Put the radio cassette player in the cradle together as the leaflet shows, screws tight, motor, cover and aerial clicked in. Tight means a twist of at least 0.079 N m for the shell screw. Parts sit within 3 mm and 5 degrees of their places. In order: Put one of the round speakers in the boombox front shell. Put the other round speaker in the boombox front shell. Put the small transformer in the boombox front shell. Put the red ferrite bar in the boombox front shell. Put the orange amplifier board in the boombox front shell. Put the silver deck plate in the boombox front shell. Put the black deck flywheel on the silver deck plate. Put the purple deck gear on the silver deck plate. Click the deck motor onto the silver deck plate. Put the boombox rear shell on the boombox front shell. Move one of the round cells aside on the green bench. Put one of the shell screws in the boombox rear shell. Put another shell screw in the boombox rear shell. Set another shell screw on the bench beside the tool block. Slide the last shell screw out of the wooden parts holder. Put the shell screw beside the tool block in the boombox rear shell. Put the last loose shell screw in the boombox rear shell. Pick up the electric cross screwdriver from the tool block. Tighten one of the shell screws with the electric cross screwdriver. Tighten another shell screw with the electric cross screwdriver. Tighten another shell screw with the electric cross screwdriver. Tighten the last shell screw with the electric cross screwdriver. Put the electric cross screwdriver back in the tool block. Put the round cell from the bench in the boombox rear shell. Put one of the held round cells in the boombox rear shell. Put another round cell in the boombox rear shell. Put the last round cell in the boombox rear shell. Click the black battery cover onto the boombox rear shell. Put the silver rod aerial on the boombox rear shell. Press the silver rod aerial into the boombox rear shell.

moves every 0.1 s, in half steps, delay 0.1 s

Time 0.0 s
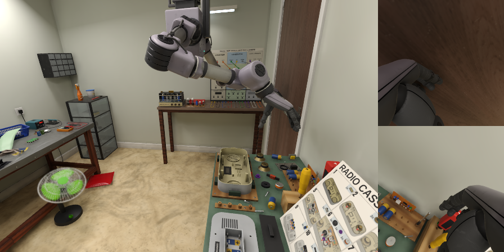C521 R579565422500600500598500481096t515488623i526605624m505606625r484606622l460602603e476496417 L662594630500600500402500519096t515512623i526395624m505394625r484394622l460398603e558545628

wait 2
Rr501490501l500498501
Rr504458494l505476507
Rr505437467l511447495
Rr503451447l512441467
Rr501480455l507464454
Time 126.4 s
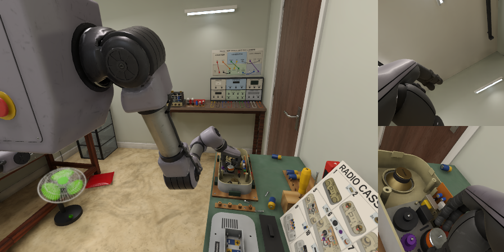C521 R545629457505600502594495533036t515522624i523573625m505572625r489540566l473538559e490580371 L362551436530517594502598482096t515512623i526395624m505394625r484394622l460398603e338557308

R493456459500506500500t500491500i501509500m500509500
R487464429500508500500t500489500i501510500m500510500
R484476403498510501500t500489500i501510500m500511500
R483488391498514501500t500489500i501510500m500511500
R482494387500518500500
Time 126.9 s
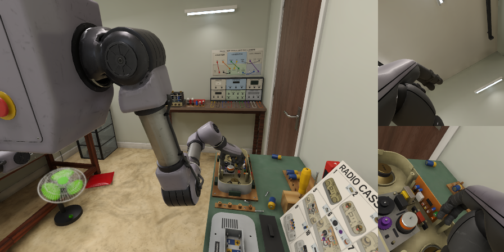C521 R542620441505600502596495526064t515508624i524586625m505586625r489540566l473538559e490583359 L362551436530517594501598482096t515512623i526395624m505394625r484394622l460398603e338557308

R483498388500518500500
R483500386498516501500
R482502387497516500500
R482502387499516498500
R481502390500516500500
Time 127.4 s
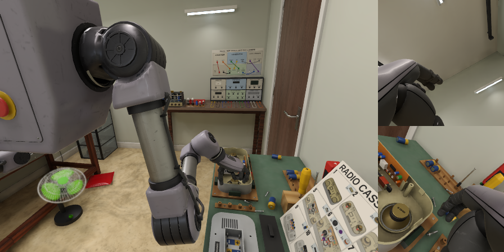C521 R536620411506600501599494511074t515502624i525591625m505592625r489540566l473538559e488582331 L362551436530517594502598482096t515512623i526395624m505394625r484394622l460398603e338557308

R483500388498516501500
R482500387498516501500
R483502388500516500500
R482502387500516500500
R483502388498518501500
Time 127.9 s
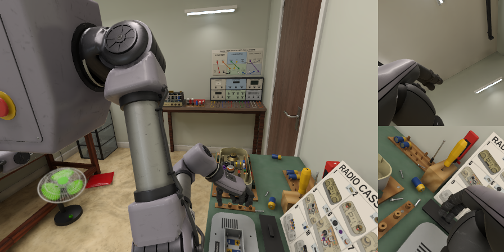C521 R531620381506600500600494497074t515502624i525591625m505592625r489540566l473538559e487571304 L362551436530517594501598482096t515512623i526395624m505394625r484394622l460398603e338557308

R481508390498516501500
R484516396500512500500
R486520412500510500500
R489520432500510500500
R491514456500508500500
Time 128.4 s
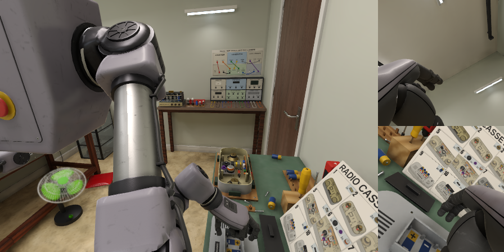C521 R527624353506600500598494483074t515502624i525591625m505592625r489540566l473538559e485551281 L362551436530517594502598482096t515512623i526395624m505394625r484394622l460398603e338557308

R493510472
R499506486
hold
hold
hold
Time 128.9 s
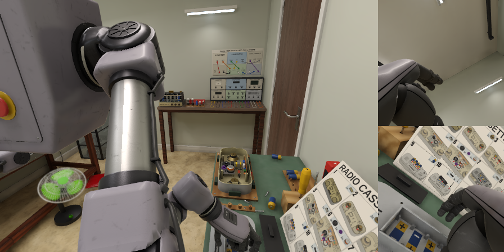C521 R526625349506600499598494482074t515502624i525591625m505592625r489540566l473538559e484549279 L362551436530517594502598482096t515512623i526395624m505394625r484394622l460398603e338557308

hold
R498512501
R497524502498502501500
R497534502
R498538501
R500532500
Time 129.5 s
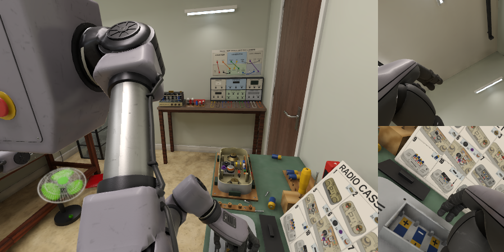C521 R525629350505600499598495481074t515502624i525591625m505592625r489540566l473538559e482552281 L362551436530517594502598482096t515512623i526395624m505394625r484394622l460398603e338557308

R500524500
R500514500
hold
hold
Rt500504500i500497500m500498500
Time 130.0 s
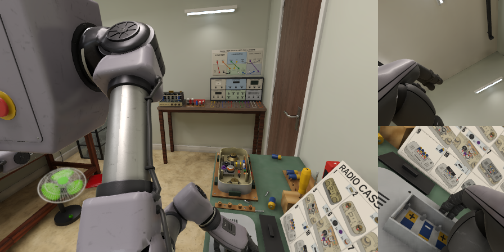C521 R525635350505600499598495481074t515502624i525591625m505592625r489540566l473538559e480554283 L362551436530517594502598482096t515512623i526395624m505394625r484394622l460398603e338557308

Rt500508500i499494500m500495500
Ri499494500m500495500
Rt500506500i499494500m500495500
Rt500506500i499494500m500495500
Ri499495500m500495500
Rt500504500i500500501m500495500
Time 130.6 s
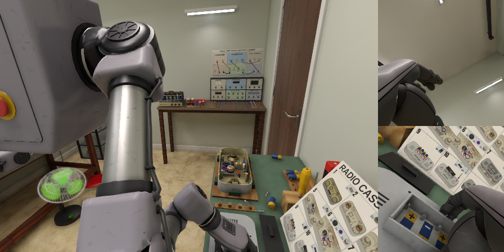C521 R525635350505600498598495481056t515512624i524582625m505584625r489540566l473538559e480554283 L362551436530517594502598482096t515512623i526395624m505394625r484394622l460398603e338557308

Rt500499500i500501500m500495500
Rt501507500i500496500m500497500
Rt502521497i499489499m500491498r500500498l500500498
Rt503534493i499483498m500485496r500500497
Rt503536491i499482497m500483495r500500497l500500497
Rt503537490i498480497m500482495r500500497
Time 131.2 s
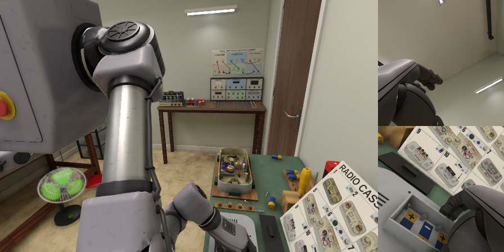C521 R525635350505600499598495481051t515515624i524581625m505581625r489540563l473538557e480554283 L362551436530517594502598482096t515512623i526395624m505394625r484394622l460398603e338557308

Rr500500497l500500498
Rr500500497l500500498
Rr500501497l500500498
hold
R500498500r500501498l500501498
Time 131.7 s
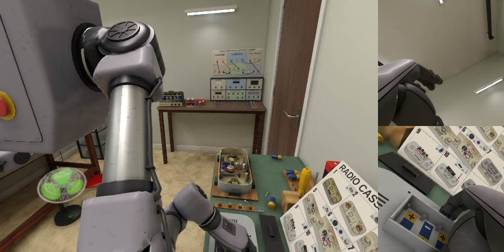C521 R525635350505600499598495481051t514515624i524581626m505581625r488541558l473538554e480554283 L362551436530517594502598482096t515512623i526395624m505394625r484394622l460398603e338557308

R500486500
R501472504
R505450522r500501499l500501499
R506432543
R508424562
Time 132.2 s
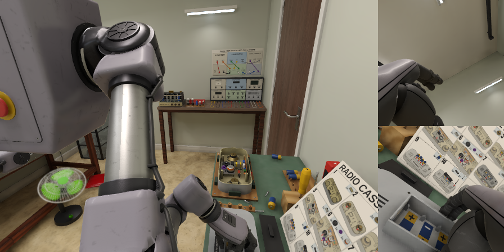C521 R526628352505600499598495481051t514515624i524581626m505581625r488542557l472539552e482553282 L362551436530517594502598482096t515512623i526395624m505394625r484394622l460398603e338557308

R508426575
R512442585
R513460597
R513478607
R513492607
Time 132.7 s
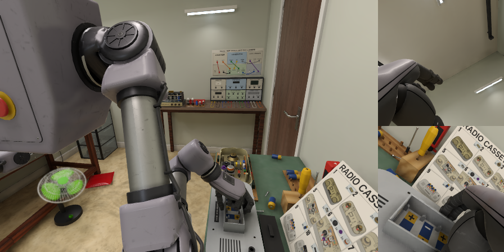C521 R529612377505600498598495481051t514515624i524581626m505581625r488543556l472540552e486570302 L362551436530517594502598482096t515512623i526395624m505394625r484394622l460398603e338557308

R512498605t505536489l500501499
R513498607
R513498607
R513498607
R512498605
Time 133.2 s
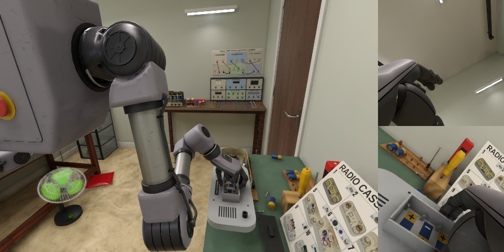C521 R533612405505600498598495481051t514515624i524581626m505581625r488543556l472540551e484583334 L362550436530517594502598482096t515512623i526395624m505394625r484394622l460398603e338557308

R514496604502498499500
R514494604
R513494597
R509492582
R508492565
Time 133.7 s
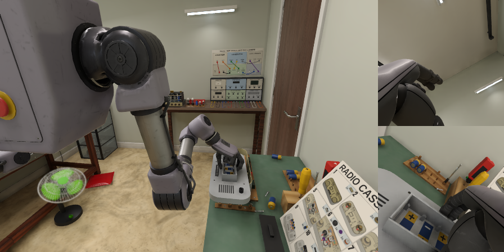C521 R536612429505600498598495482051t514515624i524581626m505581625r488543556l472540551e484584356 L362551436530517594502598482096t515512623i526395624m505394625r484394622l460398603e338557308

R506494543
R504496525
R500496510
hold
R500498500
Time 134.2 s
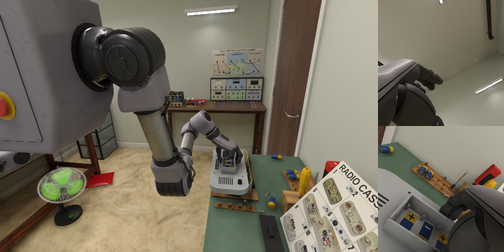C521 R537611438505600499598495482051t514515624i524581626m505581625r488543556l472540551e484582367 L362551436530517594502598482096t515512623i526395624m505394625r484394622l460398603e338557308

hold
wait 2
R507500512
R513500526
R521500542
R525500554
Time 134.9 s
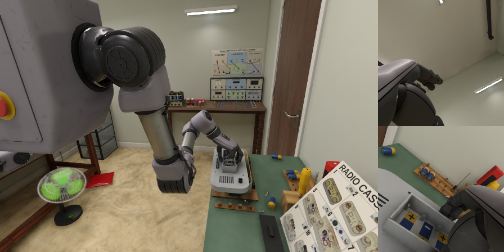C521 R539611442505600499598495482051t514515624i524581626m505581625r488543556l472540551e486581372 L362551436530517594501598482096t515512623i526395624m505394625r484394622l460398603e338557308

R529502559500502500500
R528502557
R528502557
R525502554503500500500
R520504545
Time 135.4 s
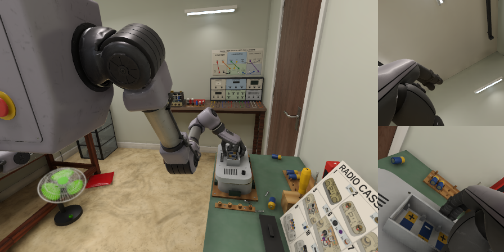C521 R546612456505600498598495481051t514515624i524581626m505581625r488543556l472540551e489575384 L362551436530517594502598482096t515512623i526395624m505394625r484394622l460398603e338557308

R516506533
R510510523
R507514515
R505518509
R502522503
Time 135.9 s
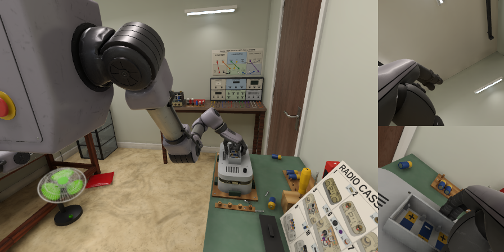C521 R550616463505600499598495481051t514515624i524581626m505581625r488543556l472540551e491571393 L362551436530517594502598482096t515512623i526395624m505394625r484394622l460398603e338557308

R500518500
R500514500
hold
hold
hold
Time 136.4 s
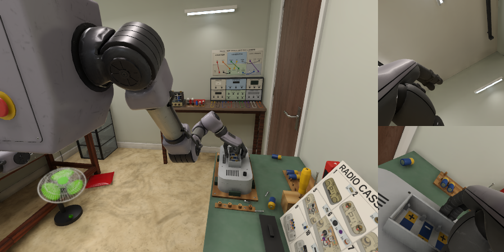C521 R550620463505600500598495481051t514515624i524581626m505581625r488543556l472540551e491571393 L362551436530517594502598482096t515512623i526395624m505394625r484394622l460398603e338557308

Rt505536490
R500500500t504528494i499485498m500486497
Rt501510499i500495499m500495499
Rt499500500i500501500m500501500
Rt499500500
Rt500500499i500501500m500501500
Rt500500499
Rt500498500i500503500m500503500
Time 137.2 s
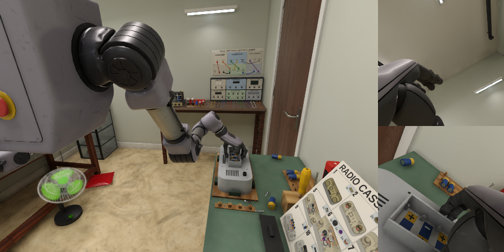C521 R550620463505600500598495481056t514512624i524583626m505583625r488543556l472540551e491571393 L362551436530517594502598482096t515512623i526395624m505394625r484394622l460398603e338557308

Rt500493500i501506500m500506500r500499503l500499502
Rt501490500i501509500m500509500r500499505l501498505
Rt501494500i501506500m500506500r500499505l501497506
Ri500501500m500502500r500499505l500498505
Rm500499500r500499505l500500504
Ri500498500m500498500
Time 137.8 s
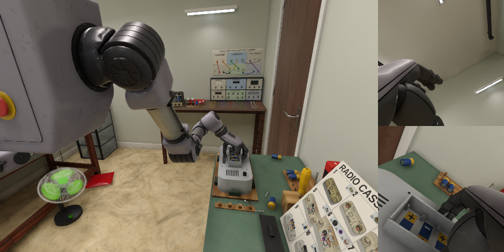C521 R550620463505600500598495481073t515503624i525591626m505592625r489541562l473537557e491571393 L362551436530517594502598482096t515512623i526395624m505394625r484394622l460398603e338557308

Rt500501501
hold
hold
hold
R500488500
R500474500
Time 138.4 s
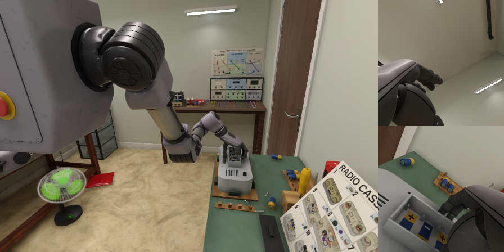C521 R550619463505600500598495481071t515504625i524590626m505590625r489540566l473538559e491571393 L362551436530517594502598482096t515512623i526395624m505394625r484394622l460398603e338557308

R500458500
R500454500
R500462500
R500474500
R500488500
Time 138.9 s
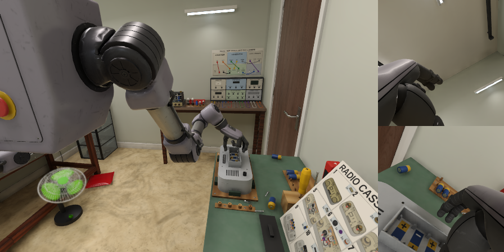C521 R550609463505600500598495481071t515504625i524590626m505590625r489540566l473538559e492570393 L362551436530517594502598482096t515512623i526395624m505394625r484394622l460398603e338557308

hold
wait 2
Rt500499500m500499500
Rt500496500i501504501m500487497
Rt500490500i501510501m500466481
Rt500486499i501513499m500460463
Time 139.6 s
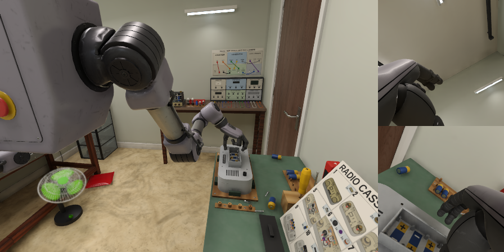C521 R550609463505600500598495481070t515499625i525596627m505572619r489540566l473538559e492570393 L362551436530517594502598482096t515512623i526395624m505394625r484394622l460398603e338557308

Rt500488498i501509498m500471460
Rm500488474
Rm500497489
Rm500499494
Rm500500495
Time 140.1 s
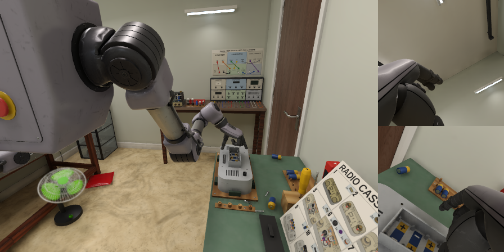C521 R550609463505600500598495481071t515488623i526605625m505543578r489540566l473538559e492570393 L362551436530517594502598482096t515512623i526395624m505394625r484394622l460398603e338557308

R503498495499498498500t500503501i500497501
R507498487497494500500t500507502i499493501
R517498466493486498500t500510501i499490501
R526496443491478495500t500511501i499490500
R532496428488472494500t500510498i499491497
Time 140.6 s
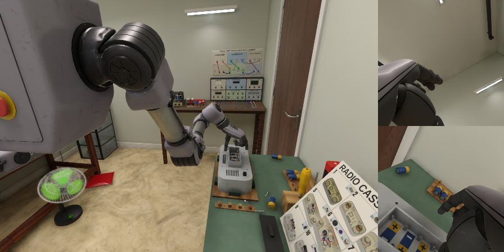C521 R553608457507600496599493490055t515498625i525593626m505543574r489540566l473538559e494574386 L362551436530516594502598482096t515512623i526395624m505394625r484394622l460398603e338557308

R536496426486468496500t500510493i499491492
R535498429485466494500t500508492i500496495
R534500430487468493500i500496494
R536502426487466493500t500503500i500496499
R537500425485466494500t500511500i499487497m500500498r500500498l500500498
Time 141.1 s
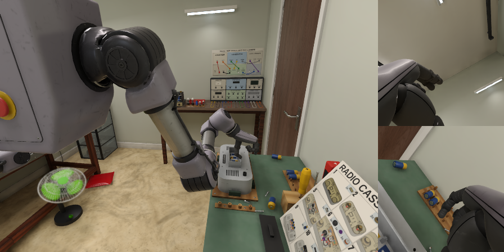C521 R561607439514598488598488518038t515510617i524583618m505543574r489540566l473538559e502578367 L362551436530517594501598482096t515512623i526395624m505394625r484394622l460398603e338557308

R536502426485466494500t500502500i500499500m500501500r500499500l500499500
R532508428485466494500t501508498i500494498m500500499r500500499l500500499
R529518434485468494500t501513497i499489497m500500497r500500497l500500498
R527530440485468494500t501514496i499486496
R523546449488466494500t499489499i501511501m500500502r500500502l500500502
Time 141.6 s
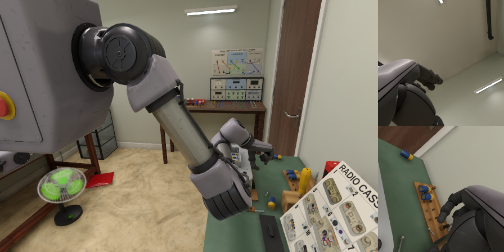C521 R571611418526594479585488552014t516526615i523566614m505544571r489540562l473538557e518570335 L362551436530517594501598482096t515512623i526395624m505394625r484394622l460398603e337557308

R521560455488466494500
R517570461487468493500
R514574466487468493500
R511570468488470494500
R512556473490476497500
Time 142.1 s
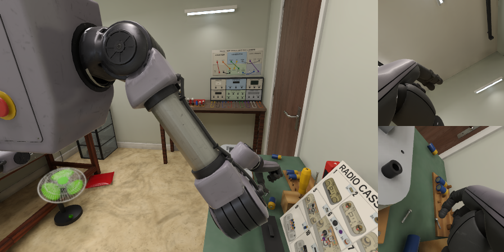C521 R576628408538590478565491576038t515510615i524583617m505544574r489540566l473538559e518567324 L362551436530517594501598482096t515512623i526395624m505394625r484394622l460398603e338557308

R509542480493482498500
R506526488496488498500
R502514493497494500500
R500506497
hold
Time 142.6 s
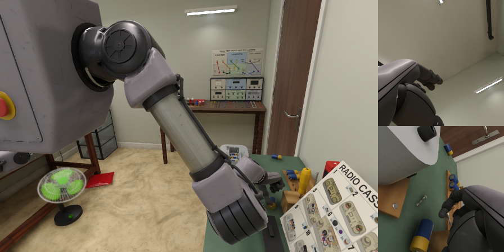C521 R577635405541588478557494582038t515510615i524583617m505544574r489540566l473538559e518567322 L362551436530517594502598482096t515512623i526395624m505394625r484394622l460398603e338557308

hold
hold
R500506500502498499500
R498514501
R498522501500498500500
R500526503500498500500
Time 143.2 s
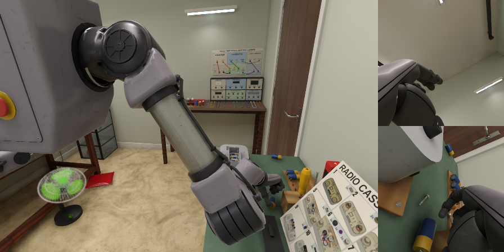C521 R577638405542588479556494583038t515510615i524583617m505544574r489540566l473538559e516569323 L362551436530517594502598482096t515512623i526395624m505394625r484394622l460398603e338557308

R501520502
R500514500
hold
hold
hold
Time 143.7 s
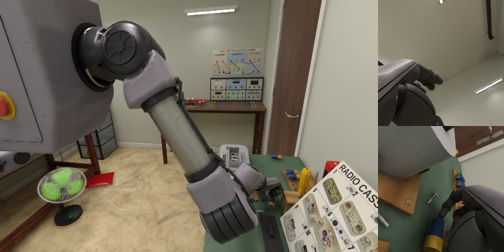C521 R577641405542588479555493583038t515510615i524582617m505544574r489540566l473538559e514570325 L362551436530517594502598482096t515512623i526395624m505394625r484394622l460398603e338557308

Rt501504495i500497495
Rt501507493i500493493
Rt500509494i499491494
Rt500504498i500496498
Rt500499501i500501500
Rt501501501i500498500m500500499r500500499l500500499
Rt501505500i500495499m500500497r500500497l500500497
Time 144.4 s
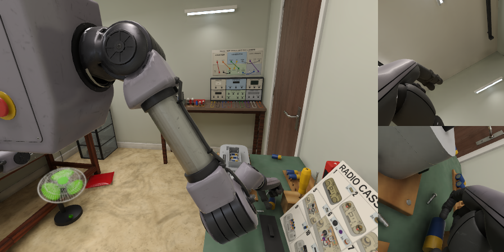C521 R577641405542588479555493583029t515516609i524576610m505544574r489540566l473538559e514570325 L362551436530517594502598482096t515512623i526395624m505394625r484394622l460398603e338557308

hold
Rt500506498i499495498m500500497r500500497l500500498
Rm500500497r500500497l500500498
Rm500500497l500500498
Rt501507498i500493498m500500497r500500497l500500498
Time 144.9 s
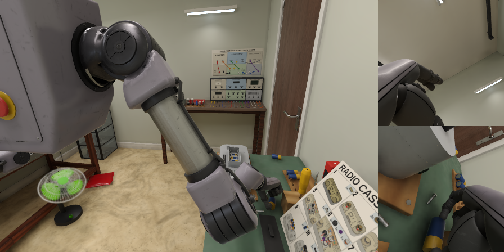C521 R577641405542588479555493583027t515518609i523575610m505544570r489540562l473538556e515570325 L362551436530517594502598482096t515512623i526395624m505394625r484394622l460398603e338557308

Rm500500497l500501498
R500494500m500500497r500501497l500501498
R500482500
R498474497500502500500m500500497r500501498l500501498
R491472492500506500500
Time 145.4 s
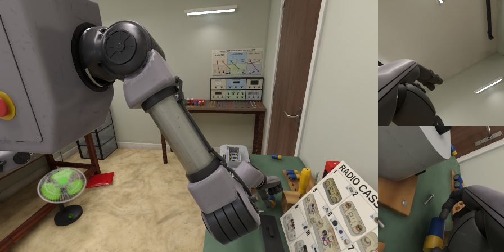C521 R577638405542588479556493583027t515518608i523575610m505544564r488541557l473539552e516569323 L362551436530517594502598482096t515512623i526395624m505394625r484394622l460398603e338557308

R476466486500514500500
R461460477500526500500m500501499r500502499l500501499
R450456469500534500500
R442460462498538501500
R436468459498540501500
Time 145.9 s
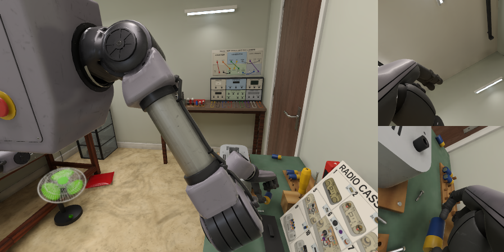C521 R566628398536588470573493567027t515518608i523575610m505545562r488543555l472540551e513568318 L362551436530517594502598482096t515512623i526395624m505394625r484394622l460398603e338557308

R432482457497540500500
R428498455497540500500
R430512456500538500500
R432524457500538500500
R438534457498538501500
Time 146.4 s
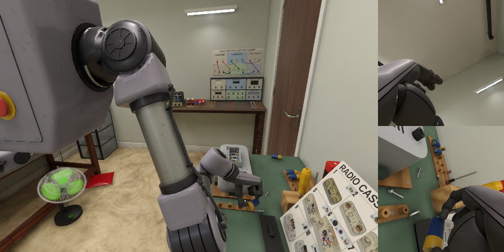C521 R549627387524589461591493541027t515518608i523575610m505545562r488543555l472540551e499574317 L362551436530516594502598482096t515512623i526395624m505394625r484394622l460398603e338557308

R448536467498532501500
R463534476497524500500
R478530485499516498500
R491526495500506500500
R499518498
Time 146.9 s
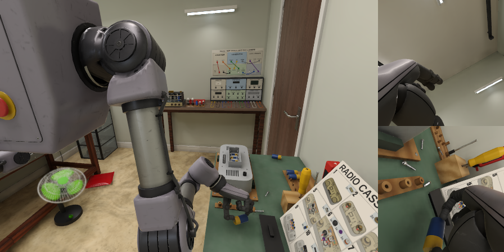C521 R538636380515588455598493519027t515518608i523575610m505545562r488543555l472540551e485579319 L362551436530517594502598482096t515512623i526395624m505394625r484394622l460398603e338557308

R500508500
R500502500
hold
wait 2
R500506500
R500512500
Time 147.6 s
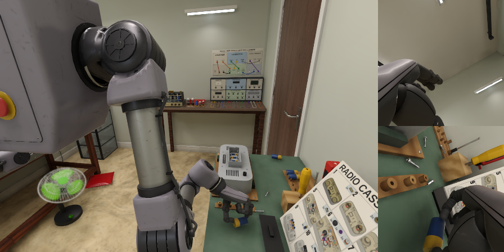C521 R538638380515588455598494520027t515518608i523575610m505545562r488543555l472540551e484579320 L362551436530517594502598482096t515512623i526395624m505394625r484394622l460398603e338557308

R500516500
R500514500
R501508502
hold
R500500500
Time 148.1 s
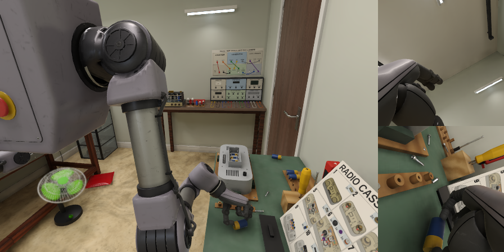C521 R538641380515588455598494519027t515518608i523575610m505545562r488543555l472540551e484580321 L362551436530517594502598482096t515512623i526395624m505394625r484394622l460398603e338557308

hold
Rt501505499i499494498
Rt501502500i500498500
Rt500499500i500501500
hold
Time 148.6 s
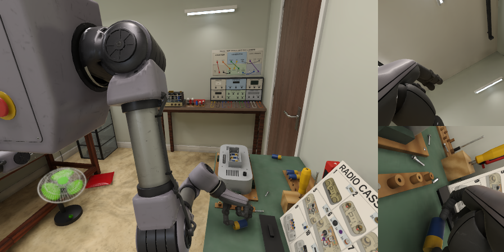C521 R538641380515588455598494520028t515518609i523575610m505545562r488543555l472540551e483579321 L362551436530517594502598482096t515512623i526395624m505394625r484394622l460398603e338557308

Rt500499500i500501500
Ri500501500
Rt500497501i500503502
Rt500494505i500506507m500499503r500499503l500499502
Rt500494507m500499506r500499505l501498505
